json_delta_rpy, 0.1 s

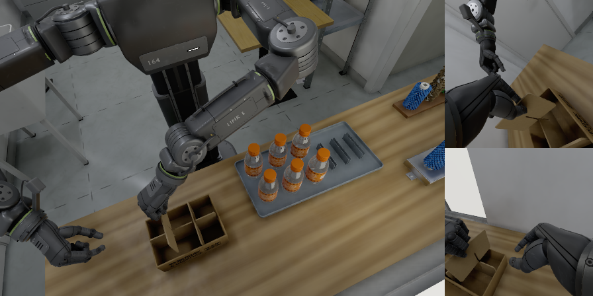R 534 -303 1078, -3 64 -77, 100 5 0, 6, tips 13 26 104, 13 52 105, 5 37 62, -8 34 56, -18 33 50. L 505 -171 1046, 23 -8 -97, -11 99 -10, 0, tips 13 -33 105, 14 -44 106, 6 -37 55, -9 -36 49, -18 -34 44. Base. Camera 766 -58 1610, -55 13 -83, 35 93 -9

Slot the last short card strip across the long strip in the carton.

{"right": {"grip": 0.08}, "left": {"position": {"x": -0.2, "y": 0.3, "z": -2.2}}}
